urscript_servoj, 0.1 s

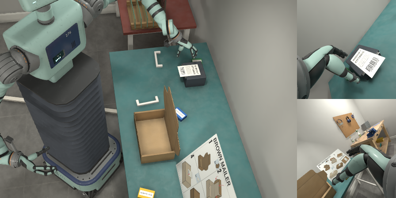R joints -26 22 34 121 121 -56 32, 319 -376 306, 50 86 -11, 86 -49 9, 81, tips 13 -10 103, 18 89 104, 3 90 105. L joints -5 81 -22 100 42 -40 82, 398 531 142, 14 -4 -99, -89 -45 -11, 75, tips 13 6 105, 18 -81 107, 3 -84 105. Torso joints 373. Base. Camera 950 -673 1563, -32 49 -81, 82 58 3
servoj([-0.4538, 0.3860, 0.5886, 2.1169, 2.1158, -0.9706, 0.5504]) # right
rq_move(0) # right
set_thumb([0.013, -0.010, 0.103]) # right
set_index([0.018, 0.089, 0.104]) # right
set_middle([0.003, 0.090, 0.105]) # right
servoj([-0.0894, 1.4201, -0.3824, 1.7531, 0.7327, -0.6909, 1.4387]) # left
rq_move(17) # left
set_thumb([0.013, 0.006, 0.105]) # left
set_index([0.018, -0.081, 0.107]) # left
set_middle([0.003, -0.084, 0.105]) # left
set_torso([0.373])
set_base([0.000, 0.000, 0.0000])

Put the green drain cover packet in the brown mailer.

servoj([0.0631, 1.3726, -0.5271, 1.5358, 0.7779, -0.6600, 1.2194]) # left
rq_move(16) # left
set_thumb([0.013, 0.005, 0.105]) # left
set_index([0.018, -0.084, 0.105]) # left
set_base([0.000, 0.000, -0.0004])
